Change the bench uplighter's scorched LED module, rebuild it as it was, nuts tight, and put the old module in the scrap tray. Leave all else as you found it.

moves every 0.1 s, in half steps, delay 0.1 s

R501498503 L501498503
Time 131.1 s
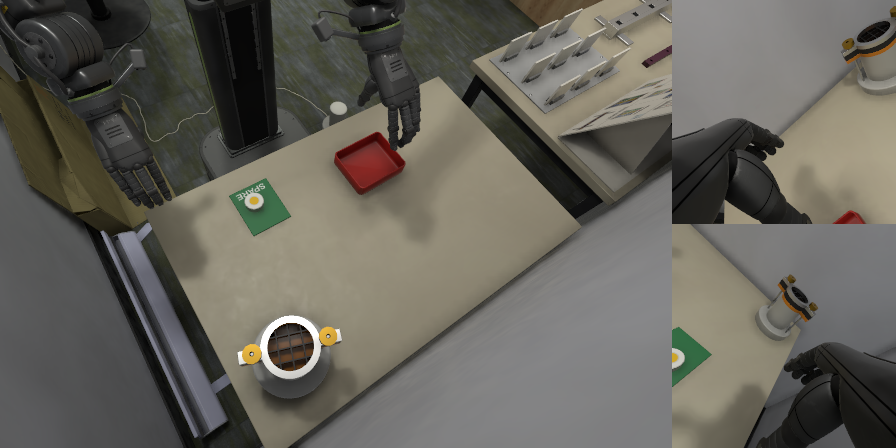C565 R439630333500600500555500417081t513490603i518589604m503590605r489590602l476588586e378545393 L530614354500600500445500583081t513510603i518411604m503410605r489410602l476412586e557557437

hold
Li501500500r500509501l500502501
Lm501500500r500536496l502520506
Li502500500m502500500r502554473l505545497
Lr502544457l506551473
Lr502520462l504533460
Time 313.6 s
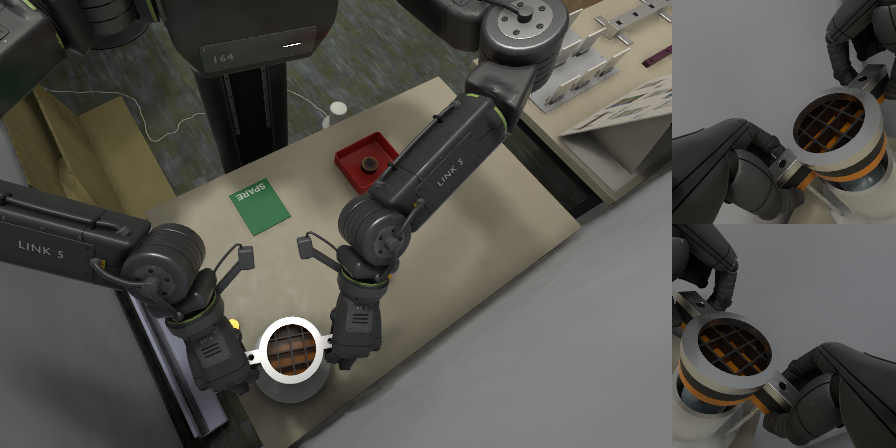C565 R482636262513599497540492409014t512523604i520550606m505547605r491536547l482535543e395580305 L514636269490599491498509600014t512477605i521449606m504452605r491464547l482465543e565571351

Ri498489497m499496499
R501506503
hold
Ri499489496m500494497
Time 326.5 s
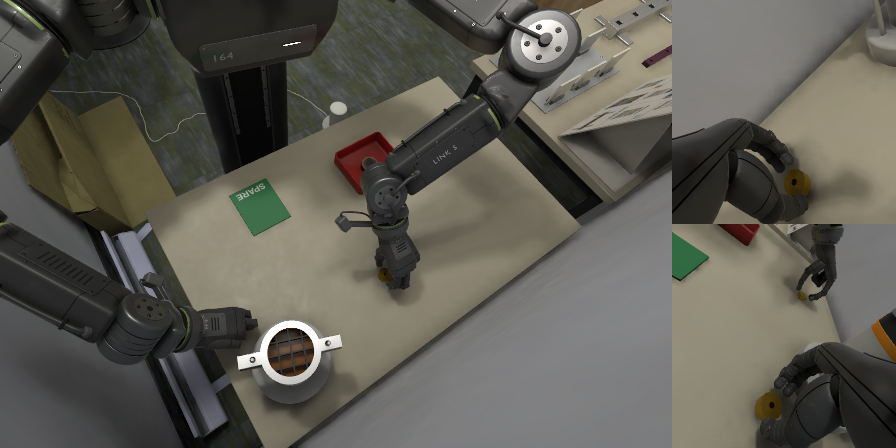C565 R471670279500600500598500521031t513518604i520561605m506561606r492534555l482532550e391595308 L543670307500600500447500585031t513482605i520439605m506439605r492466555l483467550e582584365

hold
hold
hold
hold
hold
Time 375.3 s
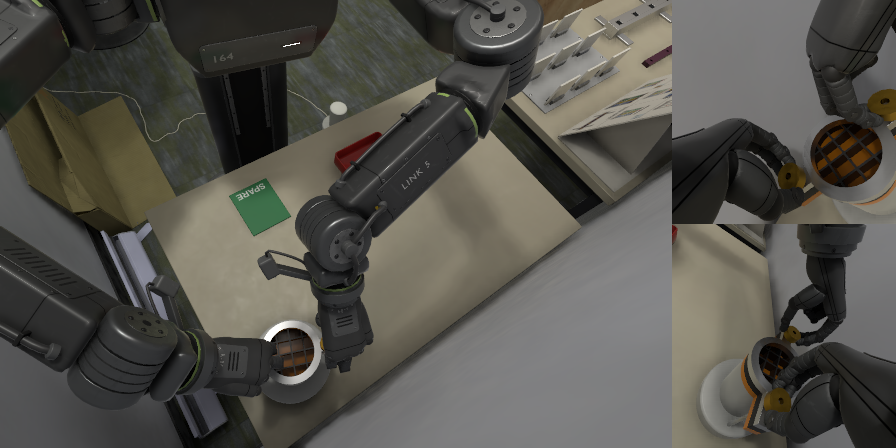C565 R484634263497600500600503491019t514525604i520556605m505557605r492534552l483533547e401576303 L512634269501600501482499598019t513476604i520444605m505445604r492466551l482467546e557569347

R500500504500620496500e509458504 L502498501496622503500t501487496m499507498r500500498l500499498
R501500503497624496500r500500498l500500498 L500498500496624503500
R502500501496630498500 L500498500499628502500
R501498498496634500500 L500498500498634504500r499499499l500499499
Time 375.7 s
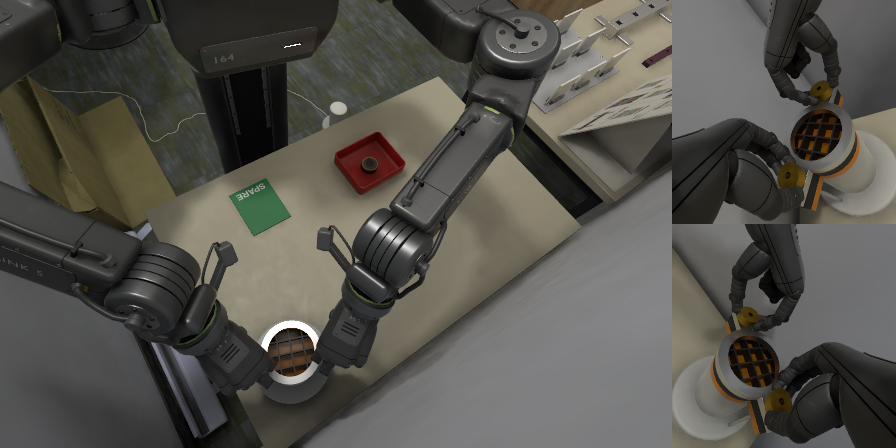C565 R485634264499600502571502429019t513525604i520555605m505557605r492533550l482533545e401567304 L513634269501600501550499586018t513475604i520443605m505445604r492466549l482466544e564578350

R501498498496622500500e584482482 L499498502497622505500e424548460
R500498500496582500500t502515495r500501499l500501499 L498498504499584506500
hold
R497498501497516501500 L497498505499516502500t499486496r500499499
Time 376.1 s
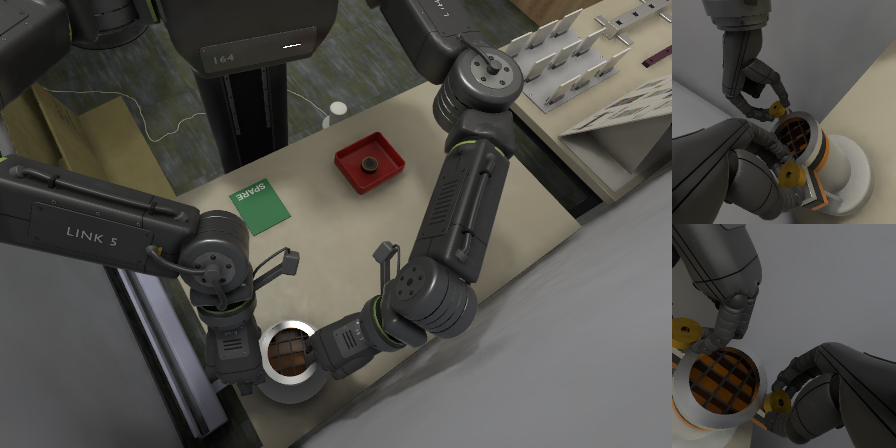C565 R485634263500600501511501401019t513524604i520554605m505556605r492534548l482533544e411565302 L513634268500600500593500537018t514475604i520443605m505446604r491465548l482465543e555587346

Lt499488496m501504498
Ri499493498r499501499l500501500 Lt499490498i499509498m501503499
L500498504t500488496m500504498r500499499
Rt501514496i499494498m500494498r500501500 Lt501489497
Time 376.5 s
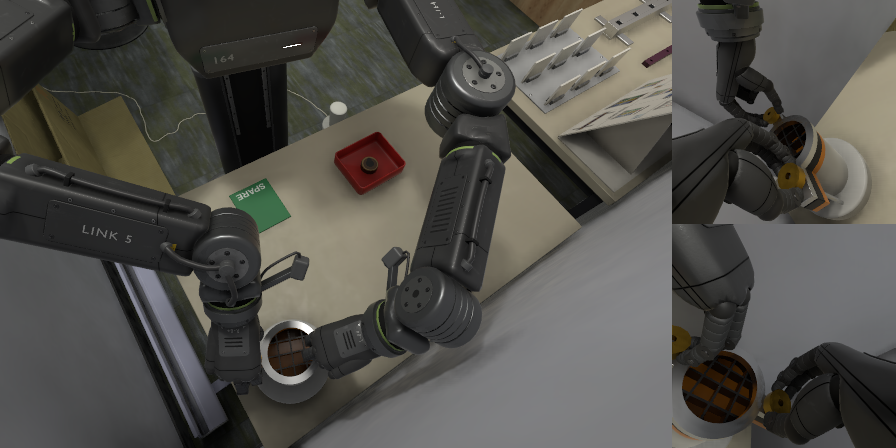C565 R485634263500600500504500400019t513524604i520554605m505556605r492534548l482534543e413564302 L512634269499600500595501530018t512476604i520444605m505445604r491464547l482465543e554587345

Rt500506498i499497499m500498499 Lt501495499i499503499m500502499
Rt500499500i500501500m500501500r501499500l500499500 Lt501500500i500499500m501500500r500501500
R499500502500494500500t500499500i500501500m500501500r500499500 L500498504500496500500t500501500i500499500m500499500
R499500502500486500500t500499500i500502500m500502500 L500498504500488500500t500502500i500498500m500498500
R500500504502454501500t500499500i500502500m500503500 L501498503500454500500t500502500i500498500m500498500
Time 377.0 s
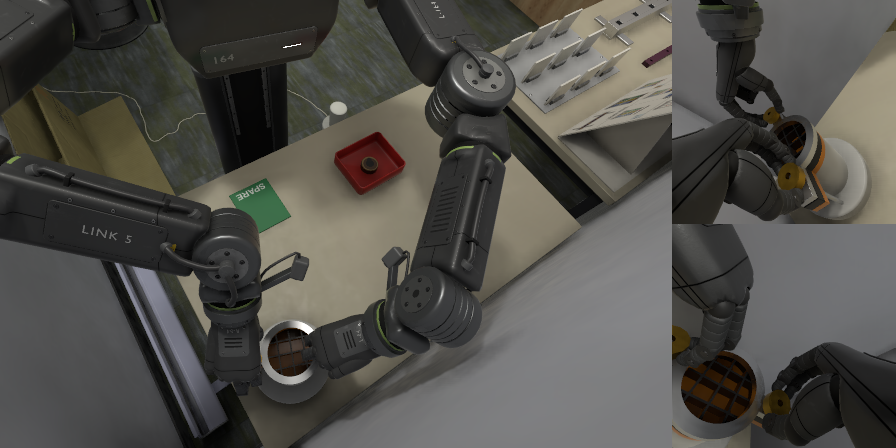C565 R485634263500600500505500400022t513522604i520556605m505557605r492534547l481534543e413564302 L512634269500600500595500531021t512477604i521442606m505444605r492465547l482465543e554587345

R500500504502414501500t500497500i500504500m500504500e446504512 L501498503501412498500t500504500i500497500m500497500e561464529
R498498504500384500500t500496500m500502500 L502498505500384500500t500503500
R498496504500372500500t500497500i500503500m500501500r500500501l501500501 L498498508499374502500r500500501l500500501
R496496503499372497500r500499502l500500502 L496498509498374504500m500499500r500500502l500501502e497400507
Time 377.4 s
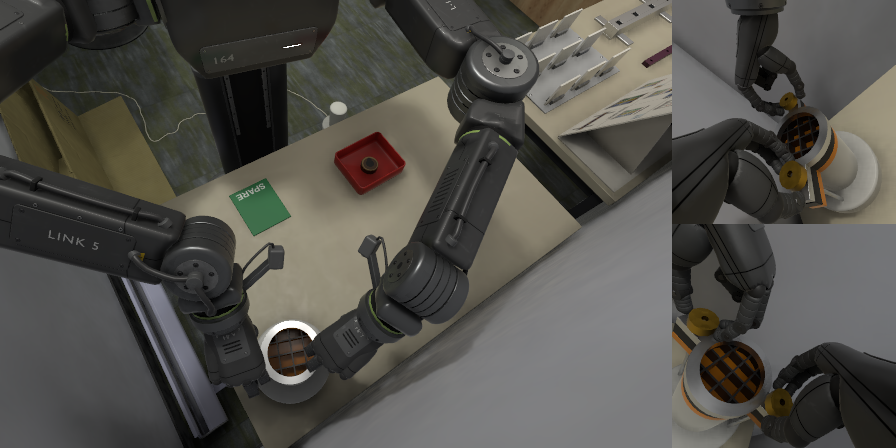C565 R485635263499600502542502409028t513519604i520559605m505560605r492534548l481534543e406565303 L513634268502600501576498565027t512480604i521439606m505441605r492465547l482465543e562582349

R498496499497376496500m500501500r500500505l500499502 L497498507498378504500t501501500m500499500r500501503l500501503e469406496
R500496496498378495500r500500504e485566495 L498498504496378503500r500502503
R500496496498374495500l500500501 L502498501497372501500t500502501i499500500m500499501r500501505l501502503e440470476
R502496501500366496500r500500502l501500501 L502496501496364500500
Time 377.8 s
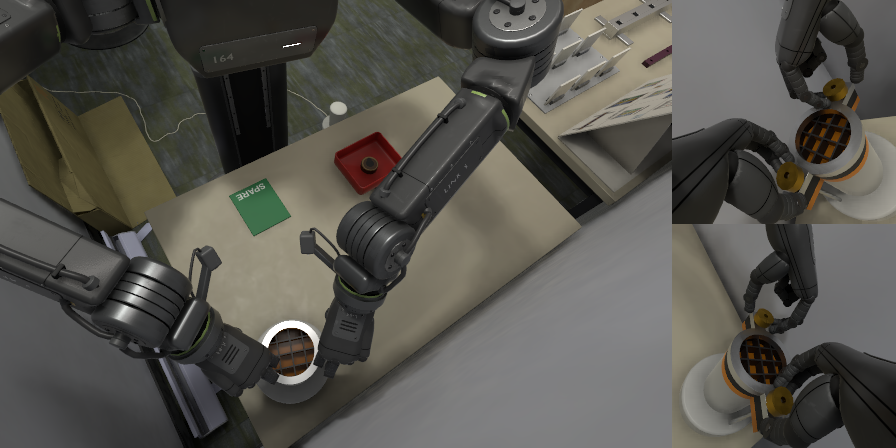C565 R484634263497600501591503459031t513518604i520561605m505561605r492534552l481533545e400570304 L512634269501600501516499599029t513481604i521439606m505440605r492466550l482466546e560567349

R501496503501358494500t499500500l501500501 L502496501496358498500t500501500l501501502
R504496506503370495500r500500502l500500501e589544476 L499496502496370498500r500500502
R504496506503410495500l500500501 L498496504498410499500l500500501e433528473
R504496506500452496500r500500502l500500501
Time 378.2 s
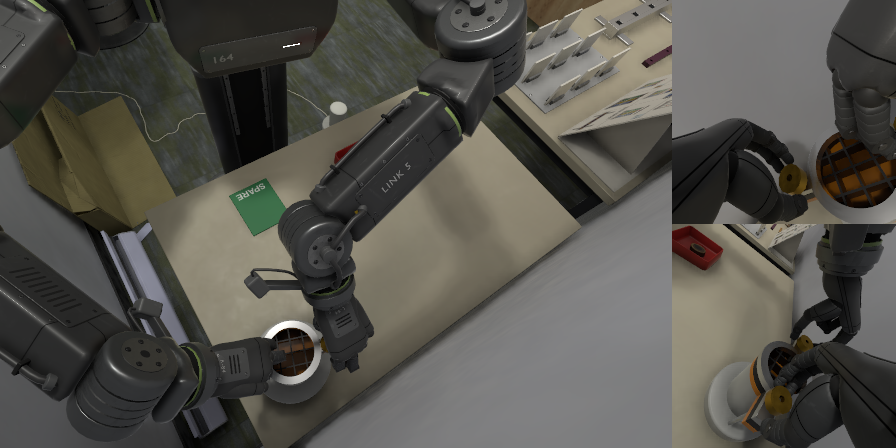C565 R484634263498600500594502533031t513517604i520561605m505561605r492534554l482533546e408581300 L513634269500600500444500583031t512483605i520439606m505439606r492466554l483468548e547566344

Rl500500501 L501498507
Rl500500501 Ll500499501
Rl500500501
Rt500501500i500498500m500499500l501499503 Lt500499500i500502500m500502500
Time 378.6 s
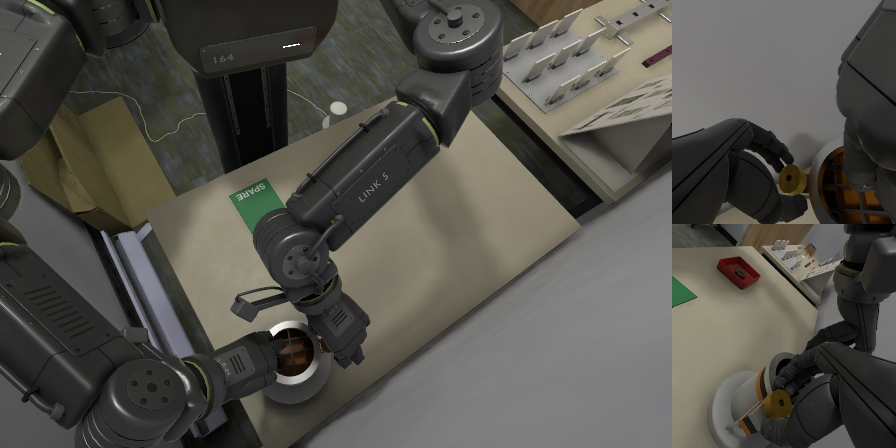C565 R484634263501600500585500552031t512517604i520561605m505561605r492534555l482533548e413582300 L512634269500600499428501569031t512483604i520439606m505439606r492466555l482468549e543569342

Rt500505500i500495500m500495500 Lt500495500i500506500m500506500
Ri500495500 Le501512498
R501498503499502502500t500504500i500495500m500495500 Lt500496500i500505500m500505500
Rt500499500i499499500m500499500 L501498503500502500500t500499500i500502500m500501500e505520498
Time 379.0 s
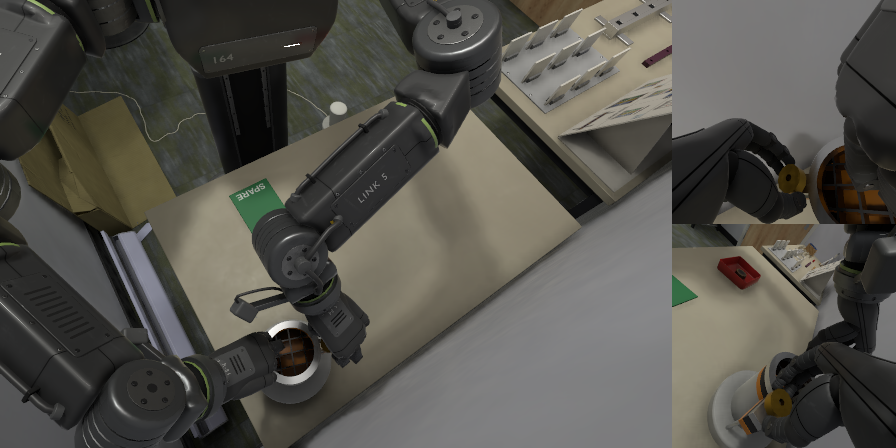C565 R484634263500600500585500552025t512521604i520557606m505558605r492534556l482532550e413582300 L512634269500600500428500569023t513479604i520443606m505444606r492466555l482467550e543569342

R499498502500508500500t501505499i499497499m500497499r500500499l500501499 L498498504500508500500t501493498i500505498m500503498r500500499l500500499e511516501
R499498502500518500500t501512497i499493498m500494498r500500497l500500498 L498500504500518500500t501486496i499508497m500506497r500500498l500500498
R499500502500548500500t502517495i499491497m500492497 L501500503500548500500t501483495i499510497m500508497r500500497l501500498
R501498503499586502500l501500498e440474516 L501498503500586500500l501500498
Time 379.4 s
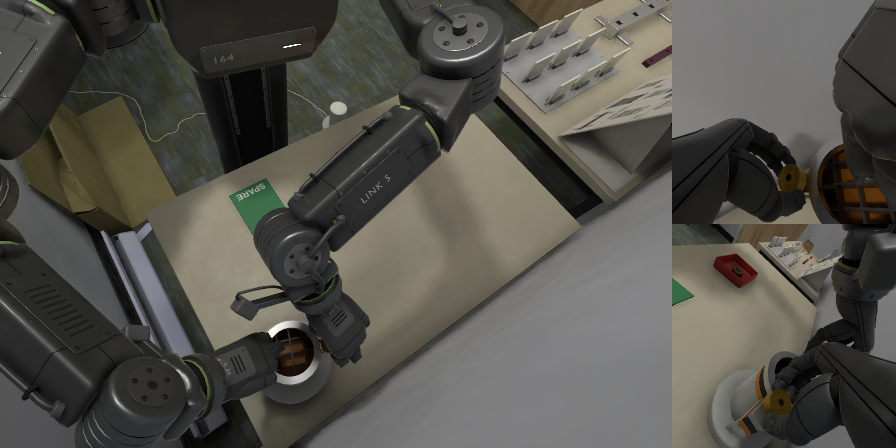C565 R485634263500600500588500548021t513523604i520556605m505557605r492534555l482533549e412582300 L512634269500600500431500572020t513478604i520444605m505446605r492466554l482467549e545571342

R500498504499614502500t502515495i498489497m500491497r500500498l501500498 L501498503500614500500t501484495r500500498l501500498
R500498504498628499500r500500498 L501498503499628502500t502484495i498510497r500500498l500500498
R502498505499628497500r500500498l500500498e466424520 L501498503499628502500r500500498l500500498e571520533
R502498505500622496500r500500498l500500498e489430515 L501498503499624502500r500500498l500500498
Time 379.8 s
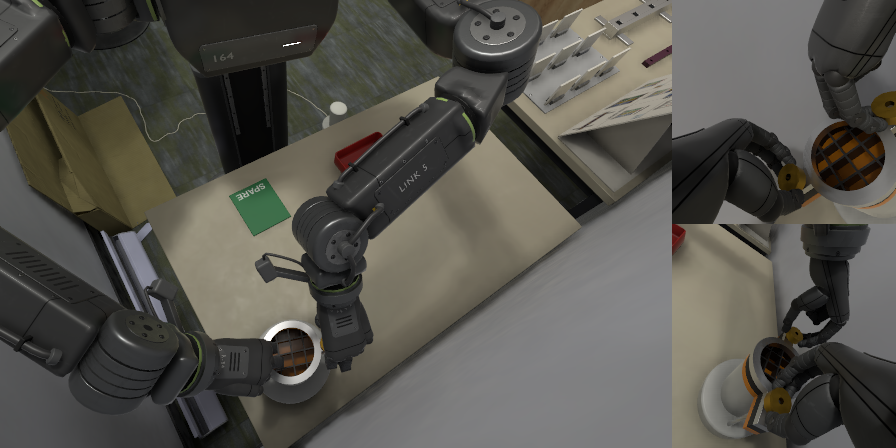C565 R484634263497600500600503495019t512525604i521556605m505556605r492534552l483533547e401576302 L512634269501600501479500598019t513477604i520444605m505446605r492467552l483467547e557571347

R502498505500620496500e505464504 L501498503498620504500
R500498504499622497500m500493497r500500498l500500498 L501496503498622504500i499512497m500508497r500499498l500499498
R501498503497628496500 L501496503498626504500
R502498501496634498500 L501496503498632504500
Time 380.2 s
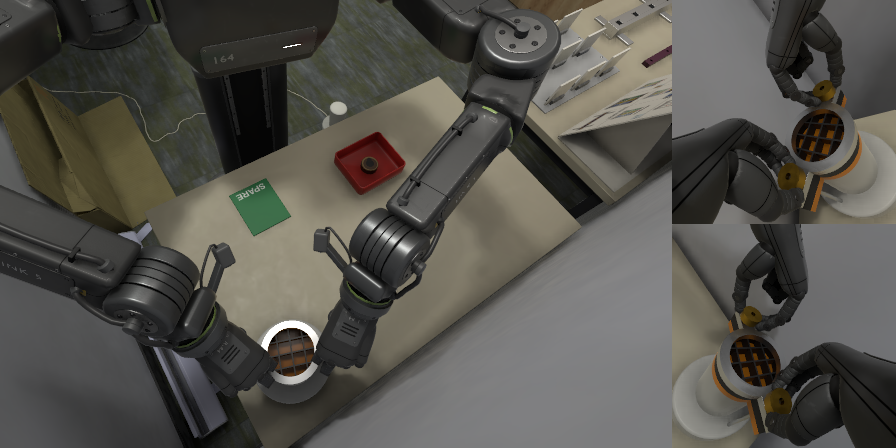C565 R485634263498600502573503432019t512525603i521556605m505556605r492533550l483533545e400568304 L512634269501600501547498588019t513476604i520444605m505446605r492466549l482467544e564577350

R502496501496628498500t504515496r499501499l500501499e582492481 L499498502498628504500e419554462
R502496501496592500500 L498498504497592505500t500486496r499499499l500499499
R502496501496550500500 L497496505497552505500
R501498503497520501500t502514496i498492497m499495498r500501499l500501499
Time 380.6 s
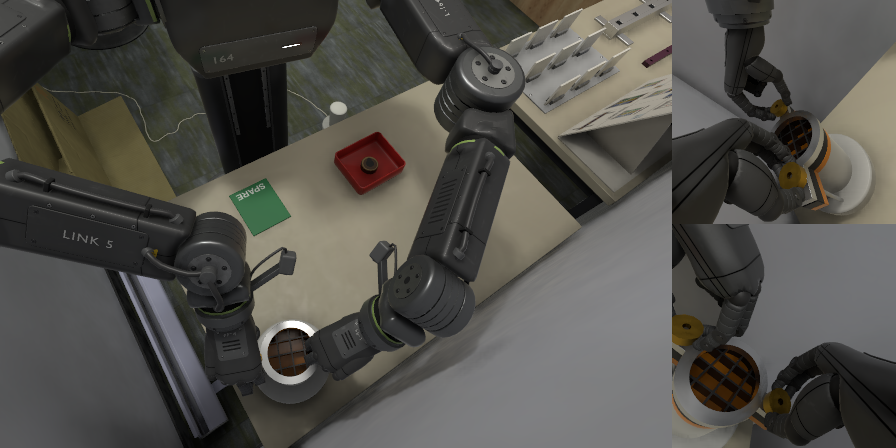C565 R485634263500600501513501401019t513524604i520555605m505555605r492534548l482533544e410567302 L512634268501600500592499539018t514476604i521443606m505447605r492466548l482466543e556587346

Rt502512497i499494498m500497499 Lt500488497i498511497m500505498r500499499
Rt503514496i499493498m500496499r500501499 Lt501487496
Rt503512497m500497499r500501499l500501500 Li498510497
Rt503511497i499494499 Lt501488497i498509497
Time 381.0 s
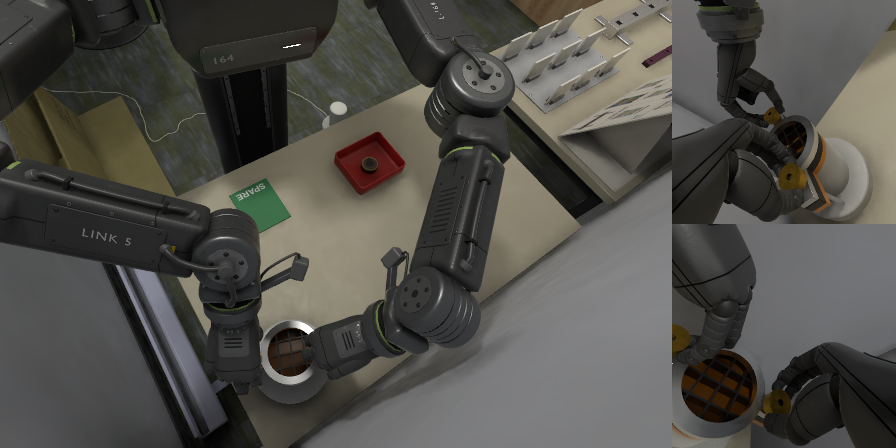C565 R485634263500600500504500400020t512523604i520555605m505555605r492535547l482534543e412566301 L512634268499600499595501530019t512477604i520444606m505447605r491464547l482465543e554587345

Rt501505499i499497499m500498499 Lt501494499i499504499m500502499
Rt499500500i500500499m501500500r500499500l500499500 Lt500501500i501500500m500501500
R501498503500496500500t500499500i500501500m500501500 L502498505500496500500i500499500m500499500
R501498503500490500500t500499500i500502500m500502500 L502498505500490500500t500502500i500499500m500498500
R500498504500462500500t500498500i500502500m500503500 L502498505500462500500t500502500i500498500m500498500
R500498504500422500500t500497500i500503500m500503500e448504511 L503498504501422498500t500503500i500497500m500497500e556470527
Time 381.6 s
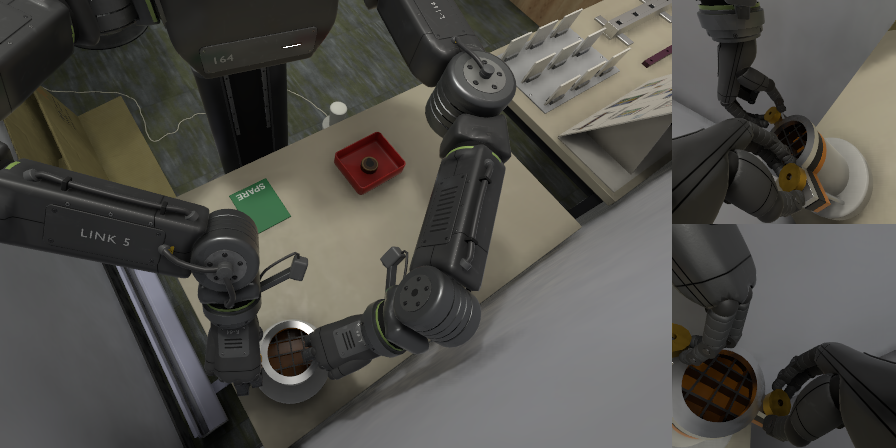C565 R485634263500600500506500400023t512521604i521557605m505557605r492535547l481534543e412566301 L512634268500600500595501532022t512478604i521442606m505445605r491464547l482465543e555587345

R498498504500390500500t500497500i500503500m500503500 L500498504500390500500t500503500i500496500m500494500r500500501l500501501
R498498504500374500500r500500501l501500501 L499498506499374502500m500495500r500502505l500502504
R496496503499372497500r500499503l501498502 L497498507498372504500i499499499m500497500r500501504l500501503e506404512
R497496501499374497500t501499500i499501500m500501500r500499506l501499504 L497498507498374504500l500500504e475410497
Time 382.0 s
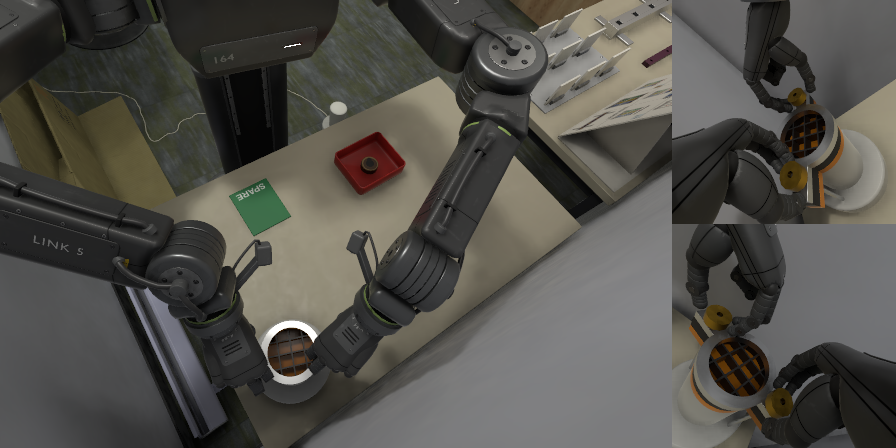C565 R485635264498600502555502417029t512518604i521560605m505560605r492535547l482534543e403567303 L513634268502600500566498575030t512481604i521438606m505440605r492465548l482466544e563579350

R499496497498374495500 L497498505498374504500r500500502l501500503e451428486
R502496496498370495500l500500502 L501498503496370503500l501501503
R501496498500364496500l500500501 L502496501497364501500r500500502l501501502
R502496501500358496500r500500502l500500501 L500496500496360498500r500500502e401492462
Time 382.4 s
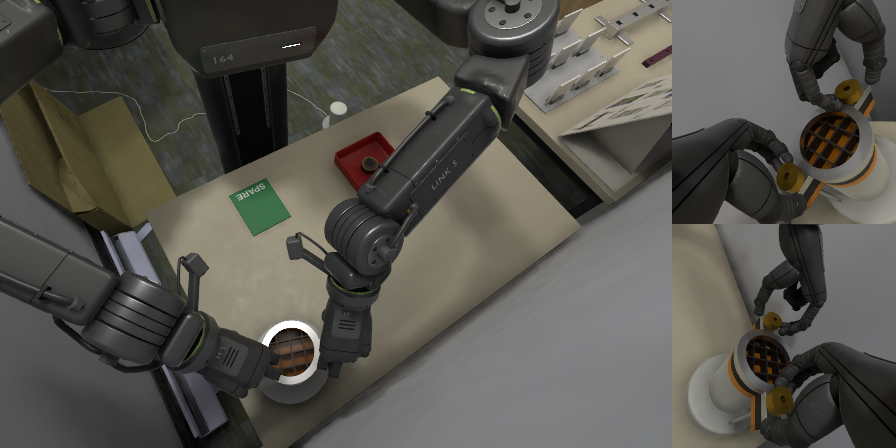C565 R484635263497600500596503474031t513518604i520561605m505561605r492534553l482533547e400574303 L512635269500600501500499600031t512482604i520439605m505439605r492466552l482467548e558566348

R504496506501366494500l500500501 L500496500496368498500l500500501e403520461
R504496506501406494500l500500501 L498496504498406499500r500500502
R504496506502448496500l500500501 L499498506500448500500
Rl500500501 Lt501500500
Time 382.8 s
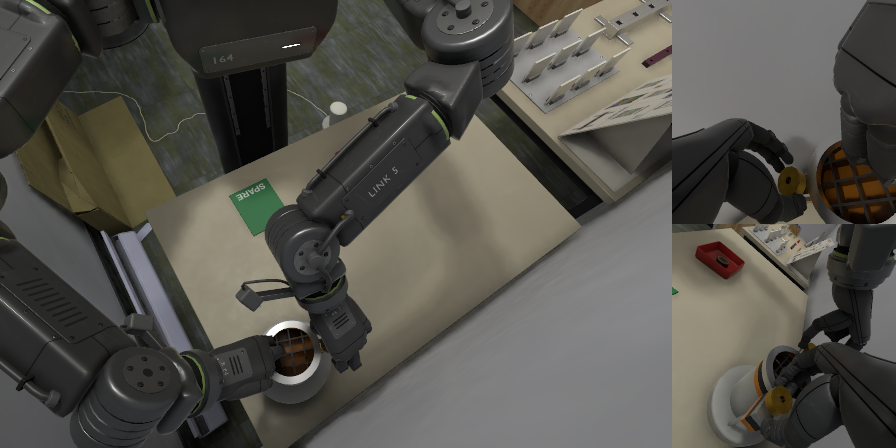C565 R484634263499600500590501544032t513517604i520561605m505561605r492533555l482533548e411582300 L512634269500600499435500576031t512482604i520439605m505439605r492466554l482467550e544567343

R502496505500494500500r500500501l500500501 L501498507501492498500
Rl501500501
hold
L499500502500500500500
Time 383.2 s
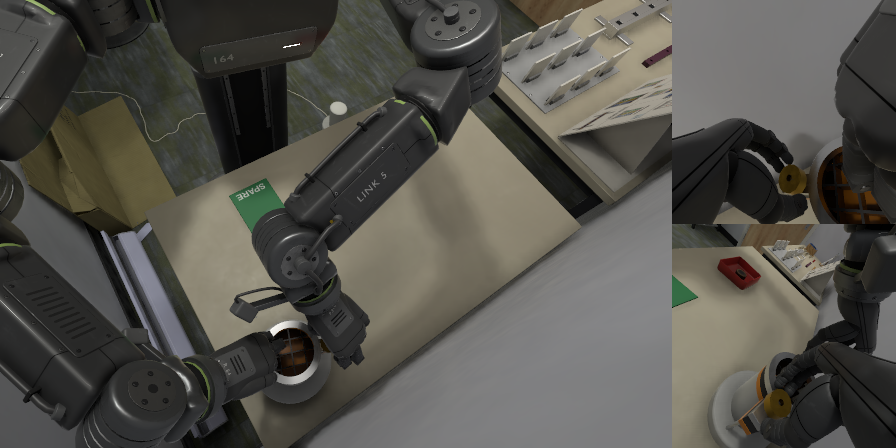C565 R484634263500600500585500552031t513517604i520561605m505561605r492533555l482533549e413583299 L512634269500600500428501569031t513482604i520439605m505439605r492466555l482467550e542568342

Rl500500501
hold
R502500505
hold
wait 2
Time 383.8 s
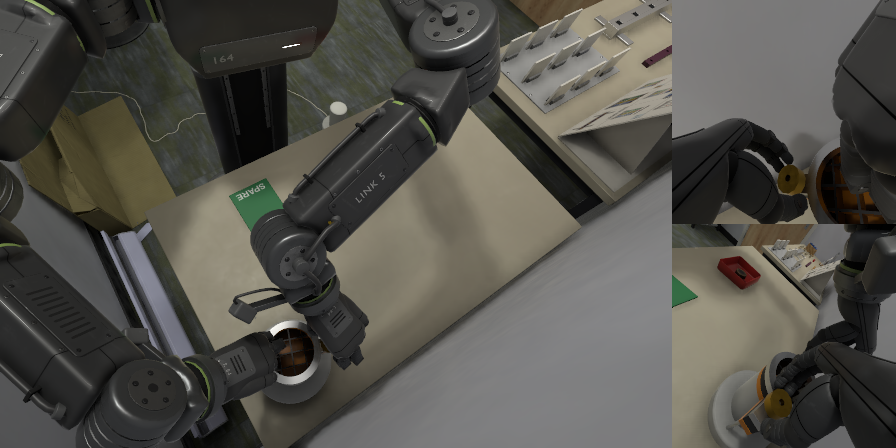C565 R484634263500600500586500552031t513517604i520561605m505561605r492534556l482533550e413583299 L512634269501600500428500569031t513482604i520439605m505439605r492466555l482467550e542568342

Li500499500m500501500
Rt500505500i500496500m500495500 Lt500496500i500504500m500505500e504512500
R501498503 L503498504
Ri500496500m500495500 L503498504500502500500t500496500m500505500e511518501
R501498503500504500500t500504500i500496500m500496500 L503498504500504500500t500496500i500504500m500503500e511518501
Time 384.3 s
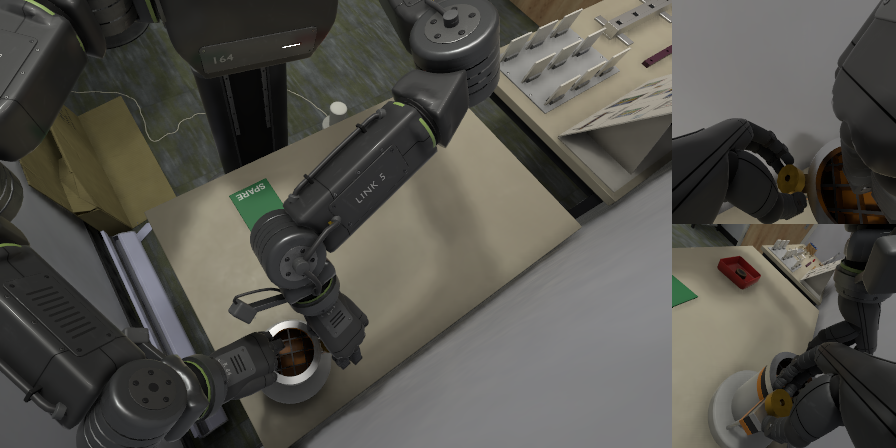C565 R484634263500600500586500552025t513521604i520558605m505558605r492534556l482533550e413583299 L512634269500600500428500569025t513480604i520441605m505443605r492466555l482467550e542569342

R501498503500510500500t500503499i500499499m500498499 L503498504500510500500t500501500
R501498503499524502500t501510497i500496499m500495498r500500498l500500498 L501498503500524500500t500498499i500499500
R501500503499560502500t501516495i499494498m500492497 L501500503500560500500t500491498i500502499m500505498r500500499l500500499
R501498503499596502500r500500497l501500498e432474518 L503500504499596502500t501483496i499505499m500507497r500500497l501500498
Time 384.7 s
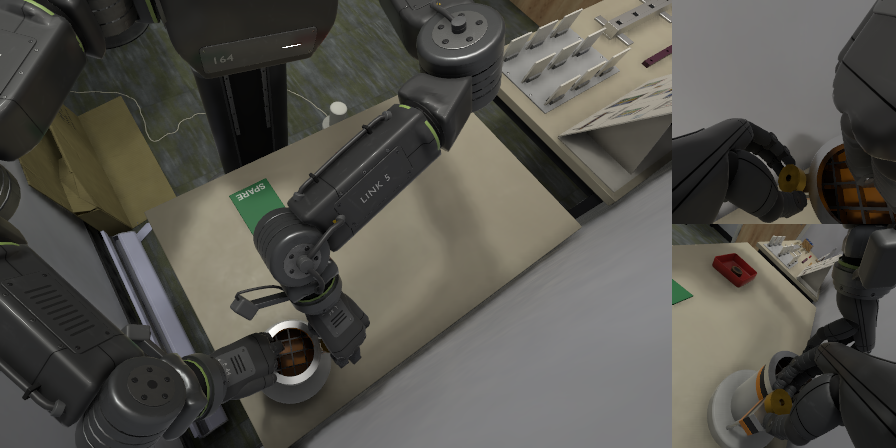C565 R485634263500600500588500547021t513523604i520556605m505557605r492534555l482533550e411583300 L512634269501600500432500573023t513480604i520444605m505445606r492466555l482467550e545570342

R500498504498622499500t501513496i499493498l501501498 L503498504499622502500t501482495i499507499m500508497
R501498503499634497500t501514496i499492498m499490497r500500498 L504498502499632502500m500509497l501500498e586514538
R503498504500632496500r500500498l500500498 L502498501499632502500t499484495i499509498r500500498l500500498
R502498505500626496500r500500498l500500498e494448508 L500498500497628501500r500500498
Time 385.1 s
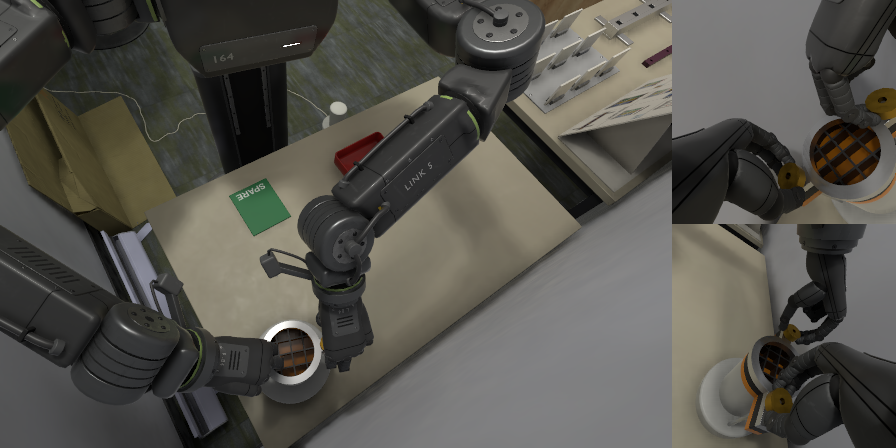C565 R484635263497600500599503488019t513524604i520555605m506556605r492534552l483534547e401577303 L512634269500600501485499599019t514476604i520443605m505446605r492466553l483467548e557571347

R500498504499624497500r500500498 L500498500496626503500i499510497r500500498l500500498
R501498503497628496500 L500496500496628503500
R502498501496632498500i499493498r500500498l500500498 L500496500498632504500r500500498l501499498
R502496501496636498500e580486480 L500498500498636504500
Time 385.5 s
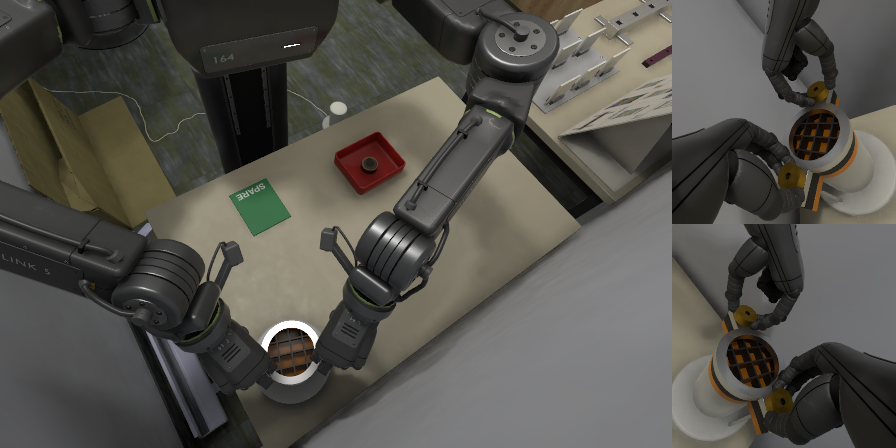C565 R485635264498600502567502426019t513525604i520555605m505556605r492533550l482534545e401569304 L513634269501600501555498584018t514476604i520444605m506446605r492466550l482467546e564579350

R500496500496612498500 L499498502497612505500e421540461
R500496500496570500500 L497498505497570505500r500499498l500499499
Rt501515495r500501499l500501499 L497496505498532504500
Rt500510497i499497499m500495497 Lt500488497i499508498m499507498
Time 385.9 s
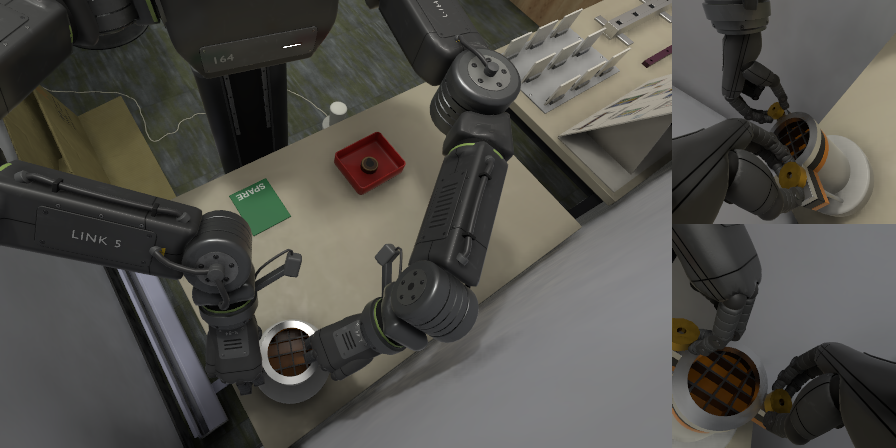C565 R485634263500600501509501400019t513524604i520555605m505555605r492533549l482534544e411567301 L513634268500600500594500535018t513475604i520443605m506447605r492466549l483466544e555587345

Rt501513496i499496499m500494497 Lt500490497i499507498m499506497r499499499l499499499
Rt501515496i499495499m500493497r499501499l500501500
Rt501513496i499496499m500494498 Lt500490497
Rt501510497i499497499m500495498r500501500 Lt500493498i500505499m500504499
Rt500503500i500499500m500499500r501500500 Lt500498500i500501500m500501500
Rt500499500i500501500m500501500l500499500 Lt500501500i500499500m500499500
R501498503500494500500t500499500i500501500m500501500r500499500 L502498505500494500500t500501500i500498500m500499500
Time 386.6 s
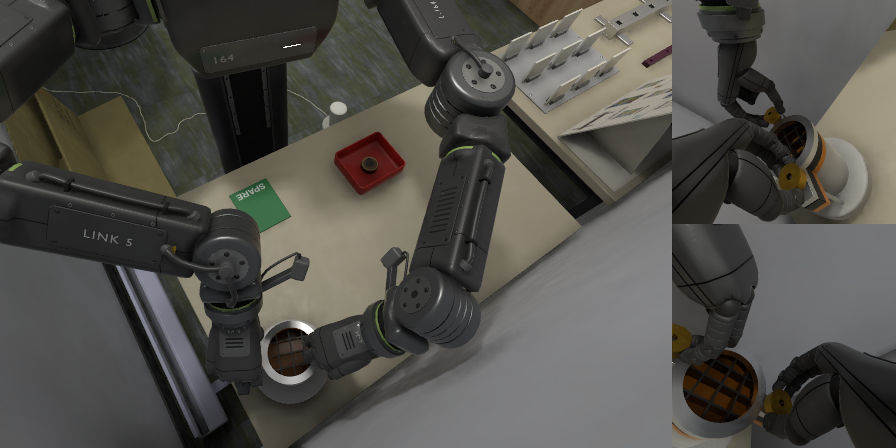C565 R485634263500600500505500400021t513522604i520555605m506556605r492535547l482535543e412567301 L512634268500600500595500530020t513477604i520443605m505446606r491464547l481465543e554587345

R500498504500480500500t500498500i500502500m500502500 L503498504500482500500t500501500i500498500m500498500
R500500504500446500500t500498500i500503500m500503500e465498508 L503498504500448500500t500502500i500497500m500498500
R498500504500410500500t500497500i500503500 L501498503500416500500t500503500i500496500m500496500
R498498504500384500500m500502500r500500502l501500501 L500500504500394500500t500503500i500498500m500495500r500500501l500500501
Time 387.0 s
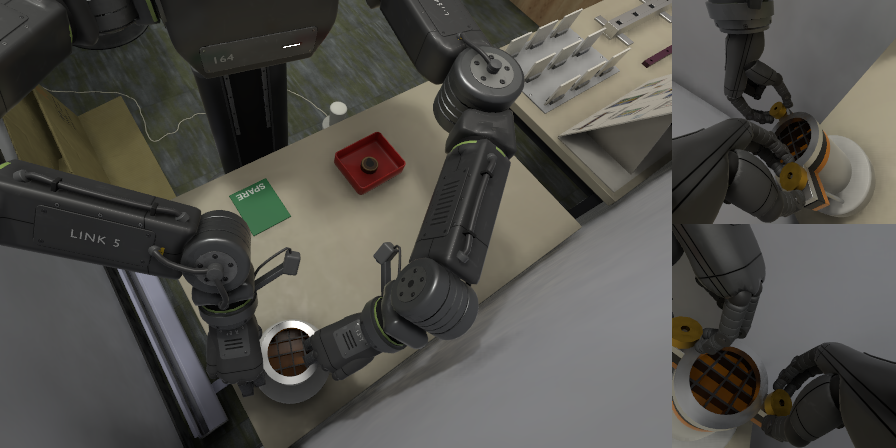C565 R485634263500600500522500402026t513520604i520558605m506559605r492534547l481534543e410567301 L513634268501600500589499546024t512479604i520440605m505444606r491464547l481465543e557586346

R498498504501374498500i500502500r500500505l500500503 L498498508499386502500t500503500r501503503l501502504e532420522
R497496501499374497500m500501500l500499502 L497498507498386504500r501501505l501501503e502406510
R498496499499376497500r500500503 L499498506498386504500r500501503l501502504e477412498
R499496497498376495500r500500502l500500501 L500498504498386504500m501500500r500500502l500500503
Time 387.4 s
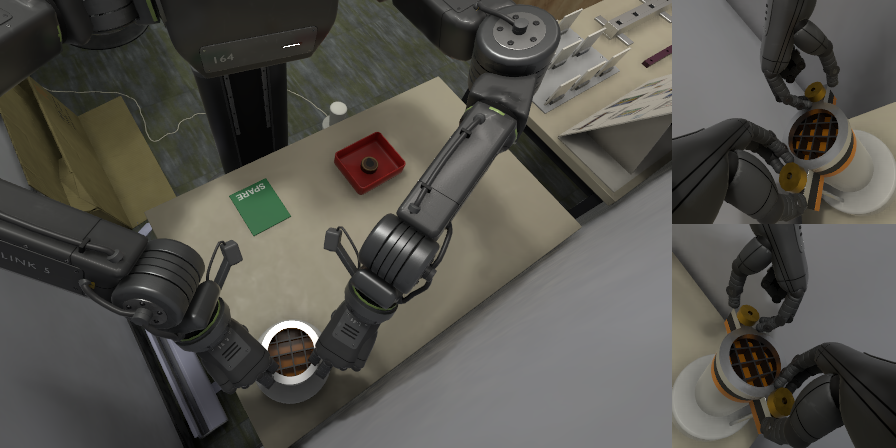C565 R485635264498600501580503440030t513518604i520560605m506561605r492534552l481534545e400568304 L513634269501600501544499590030t512482604i520439605m505439606r492466551l482466546e563574350

R501496498500372496500 L501498503497382501500r500500502
R502496501500370496500r500500502 L499496502497380501500l500500501e429470473
R503496504500370496500i500501500l500500501 L499496502496382498500r500500502l500500501
R504496506501404494500r500500502l501499503 L501496503496412498500r500500502
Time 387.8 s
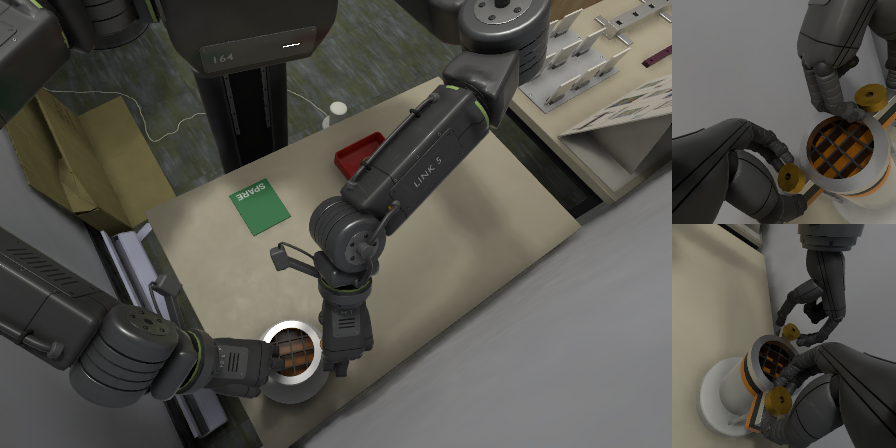C565 R484635263497600500600503507030t513518604i520560605m506561605r492534554l481534546e402577302 L512635269500600501480499598031t512482604i520439605m506439606r492466553l482466548e555565348

R504496506501444494500l501499503 L501496503498448499500r500500502l501501501
Rl501499503 Ll501501501
hold
hold
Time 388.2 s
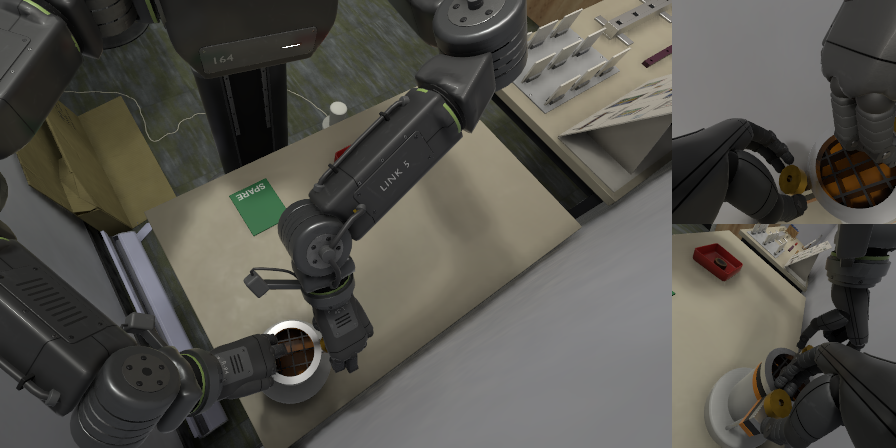C565 R485634263501600500592499539031t513518604i520561605m506561605r492534555l482533550e409582300 L512634269500600500451500587031t512482604i520439605m506439606r492466555l482467550e548564345

R499500502499500502500
hold
R501498503t500505500i500496500m500495500 Lt500496500i500505500m500506500
hold
Ri500496500m500495500 L500498504500502500500t500496500i500505500m500506500
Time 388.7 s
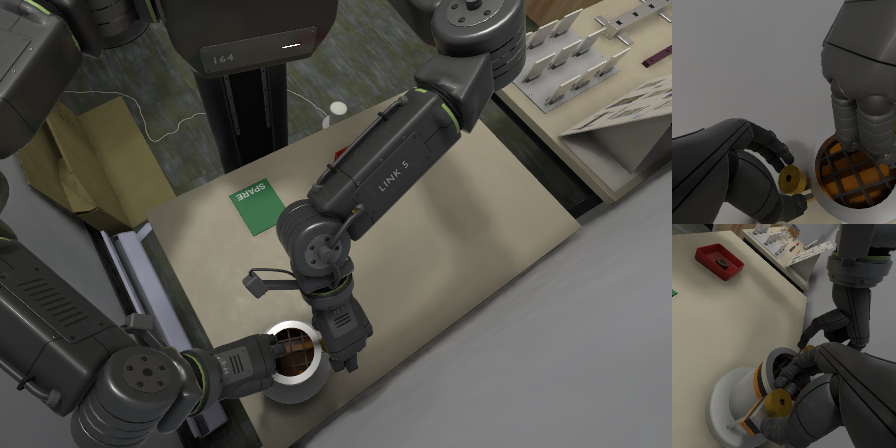C565 R484634263500600500592500539029t513519604i520561605m506560605r492534555l482532550e409582300 L512634269500600500451500587029t512482604i520440605m506440606r492466555l482467550e548564345

R501498503500502500500t500503500i500496500m499500500 Lt500499500i500501500m500501499
R501498503500506500500t500502499i500501500m499498499 L501498503500506500500t501494498i499502499m500502498r500500499l500500499
R499498502500514500500t500507498i500499499m500496498r500500499l500501499 L501498503500514500500t501489498i499504499m499504498r500500497l500500498
R500498504500534500500t501511497i499496499m500494498r500500497l500500498 L501498503500536500500t501493498i500502499m500503499
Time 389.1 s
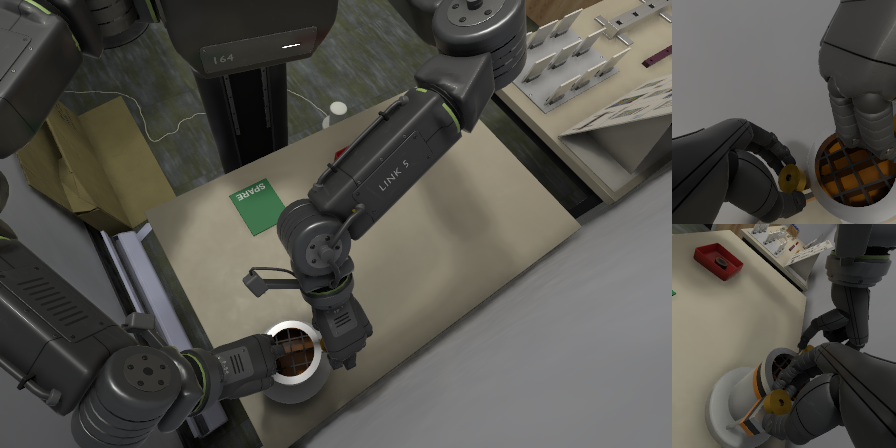C565 R485634263500600500592500538023t513522605i520557605m505557606r492534555l482532550e409582300 L512634269500600500452500588022t512479604i520444605m506445605r492466555l482467550e548564345

R500498504499566502500t500507499i500498500m500496499e456474513 L501498503500574500500t501493498i500503499l501500498e551504519
R500498504499592502500t501508499i500497500m500495499l501500498 L501498503499606502500t501491498i500504499m500503499r500500498l501499498
R501498503498608499500t502510498i499496499m500494498r500500498l501500498 L501498503499626502500t500489498i499505499m500504499r500500498
R503498504499610497500t502512496i499494498m500493497r500500498e473436516 L502498501499630502500t500487497i499506499m500506498r500500498l500500498
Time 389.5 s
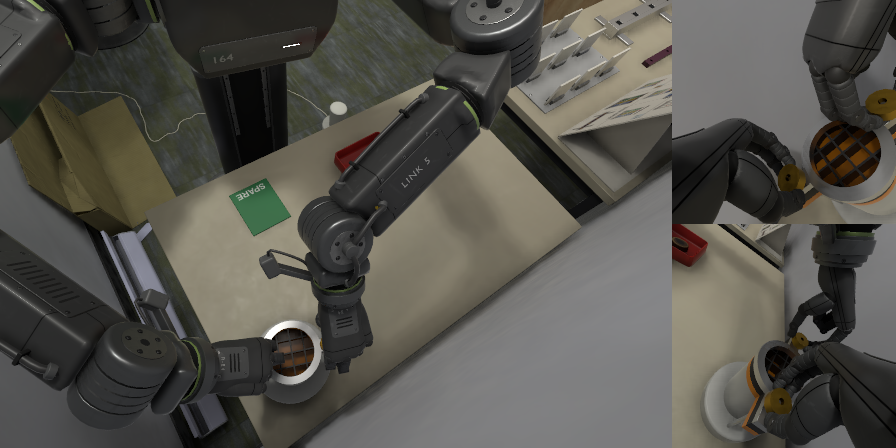C565 R484634263498600500600502508021t512524604i520557605m505557605r492534553l482533548e403579302 L512634269501600501484499599020t513478604i520444605m505446605r492466552l483467547e555565347

R502498505499610497500t502514496m499492497r499500498l500500498 L502498501496630503500t500487496i499508498m500507497r500500498l500500498
R502498505501608498500t502515495i499493498r499500498l500500498 L503498499496628503500r500500498
R502498505499612497500r500500498 L503498499496632503500r500500498l500500498
R503498504499616497500r500501498l500501498 L500498500496626503500t500485495i499510497m500509497r499499498l500499499
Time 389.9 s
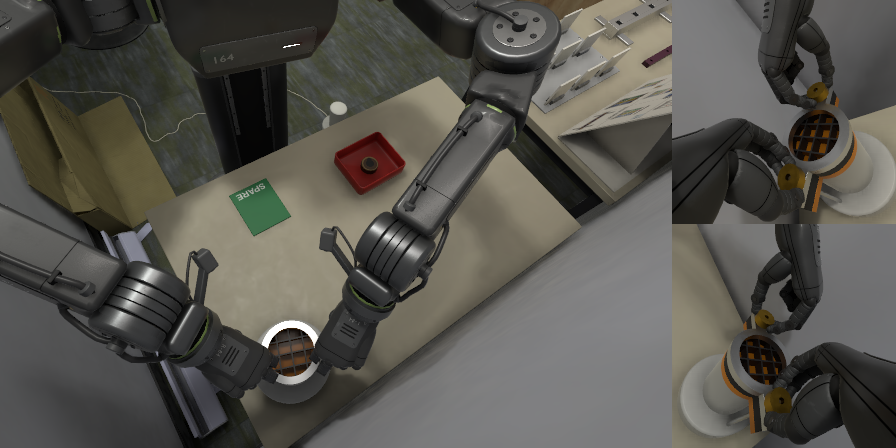C565 R484635263498600501586502448020t512524604i520556605m505556605r492534550l483533546e400568304 L512634269501600502554498584019t513476604i520444605m505446604r492466550l482467545e563575350

R504496502497618496500m500492497r500501498e557480487 L498498504497592505500m499508498l500499499
R503496499496612498500 L497498505497552505500
R502496501496578498500
R502496501497544501500
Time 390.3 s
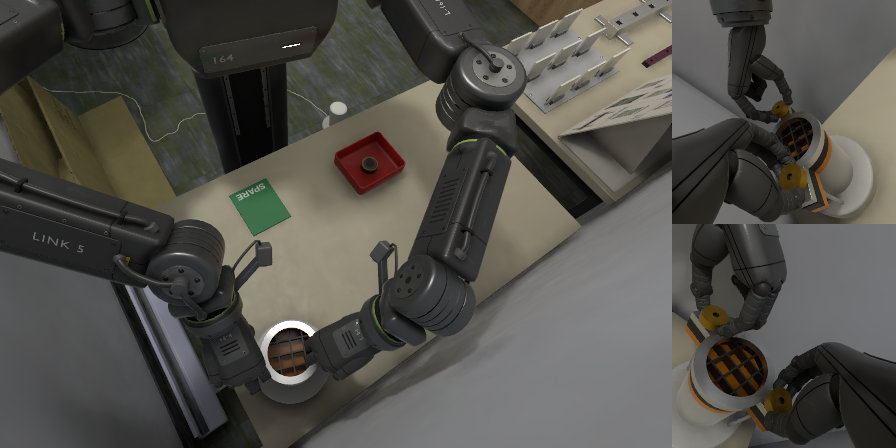C565 R485635263500600501537501407019t512525604i520557605m504556605r492534548l482534544e406564303 L512634268500600500591500542018t513477604i520445605m505448605r491466548l482466544e557586347

hold
hold
hold
hold
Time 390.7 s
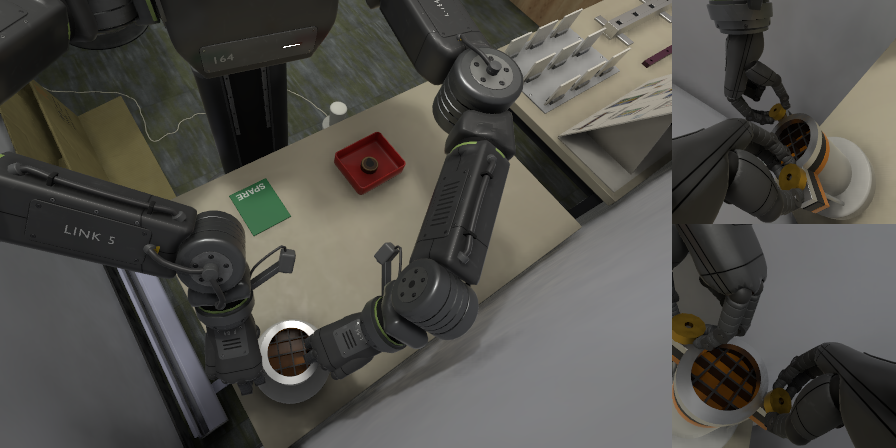C565 R485635263500600500519500402019t512524604i520556605m504555605r492534548l482534544e410564302 L512634268499600500592501539018t513477604i520445605m504448605r491466548l482466544e557587346

hold
Rt502511497i499495499m500495499r500501499 Lt500489497i499507498m501504498r500499499l500499499
R502496501500500500500t501503500i500499500m500499500r500501500 L500498504500498500500t500497500i500502500m500501500r500499500l500499500
R501496503500494500500t500499500i500501500m500501500r500499500 L500498504500494500500t500501500i500499500m500499500r500501500l500500501
R501498503500484500500t500499500i500502500m500501500r500499500 L500498504500484500500t500501500i500499500m499499500r500501500l500501501e508488502
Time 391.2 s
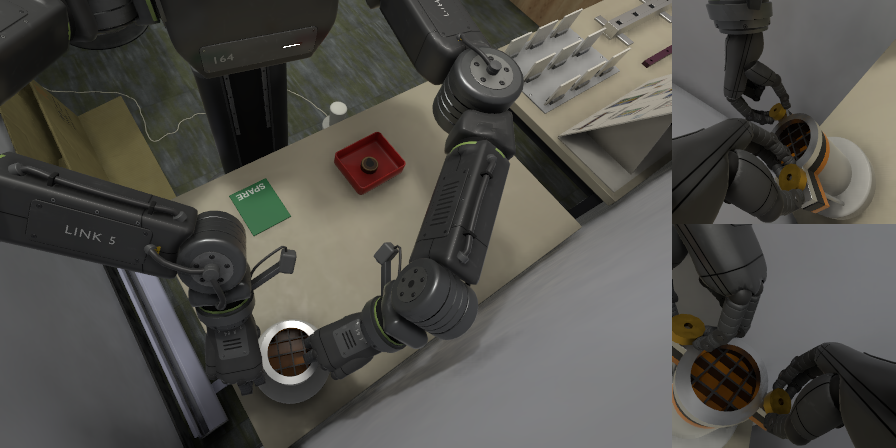C565 R485634263500600500519500402021t512523604i520556605m504556605r492535548l482534544e410564302 L512634268499600500592501540020t512478604i520444605m505447605r491465547l482465543e557587346

R500498504500454500500t500499500i500502500m500502500 L503498504501452498500t500501500i500498500m500498500
R500500504500422500500t500498500i500503500m500503500 L503498504501418498500t500502500i500497500m500498500
R498500504500398500500i500502500 L502498505500394500500t500503500i500496500m500496500
R496498503500386500500i500500499m500502500 L499498506497384501500e509404513
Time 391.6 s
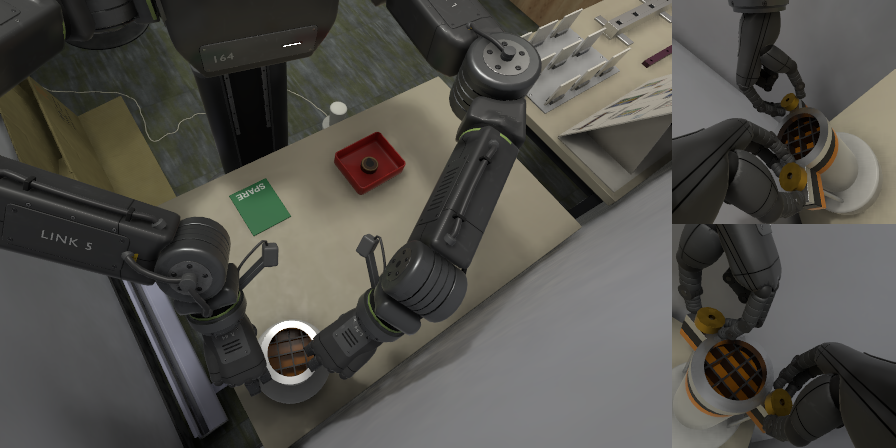C565 R485635264499600501547501412026t512521604i520559605m504559605r492534548l482534544e406564303 L513634268501600501575499566024t512480604i521441605m504444605r492466548l481466544e561582348

R497496501499384497500i500499500 L498498508496380503500m500496500r500500501l501500501
R498496499499384497500 L499498506498380504500r500500503e464430492
R501496498500384496500 L500498504498378504500m501498500r500500506l501502503
R502496501500388496500 L500496500497382501500
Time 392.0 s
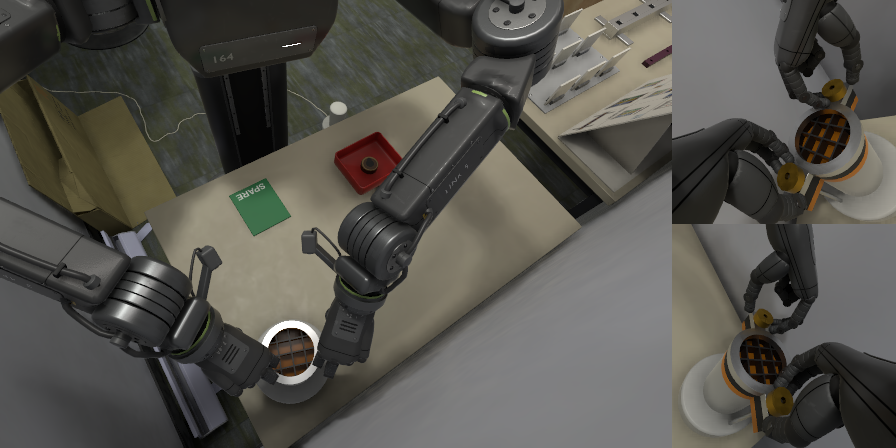C565 R484635264497600501591503458028t512520604i520560605m504560605r492534548l482534544e400568304 L512635269501600501518499598029t512482604i520439605m504440605r492466549l482466545e560567350

R503496504501416494500 L500494500496414500500m501499500l500502503
Lr500500502l500500501
R502496505499480497500t500498500i500501500r500500502l500500502 L501496503498480499500r500500502l500500501
Rr500501504l500499502 Ll501500501
